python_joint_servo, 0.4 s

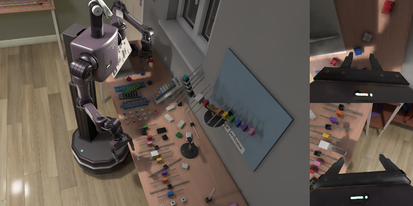R joints -7 -6 36 120 -39 -80 28, 436 -399 109, 45 -19 -88, -39 -92 0, 110. L joints 85 122 -111 129 -69 -14 34, 189 453 102, -1 2 -100, 87 49 0, 50. Torso joints 747. Base. Camera 797 -1141 1448, -20 66 -73, 92 37 9
right.servo_j([-0.123, -0.097, 0.620, 2.091, -0.689, -1.404, 0.482])
right.gripper.move(0.110)
left.servo_j([1.481, 2.122, -1.939, 2.249, -1.200, -0.251, 0.585])
left.gripper.move(0.050)
torso.move(0.747)
base.move(0.000, 0.000, 0.000)

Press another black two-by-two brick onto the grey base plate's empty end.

right.servo_j([-0.121, -0.100, 0.622, 2.093, -0.691, -1.406, 0.480])
left.servo_j([1.523, 1.816, -1.986, 2.371, -1.229, -0.321, 0.989])
